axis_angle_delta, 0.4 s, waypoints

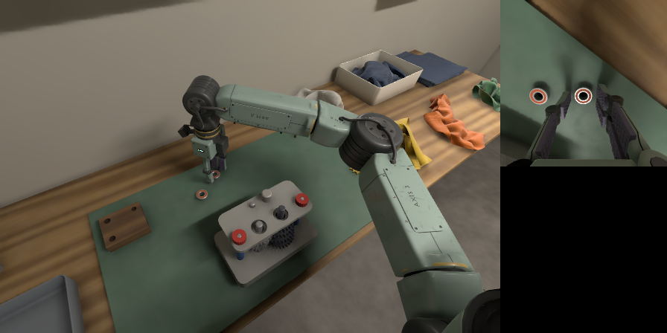R 808 55 877, 0 0 -100, 56 -83 0, 43. Base. Camera 369 227 1421, 54 -37 -75, -55 -83 1

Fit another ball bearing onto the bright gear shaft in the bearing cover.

position: 0.0 0.0 -0.3; rotation: 0.69 -0.65 0.32 0.1; gripper: 2.0
base: 0.0 0.0 0.0
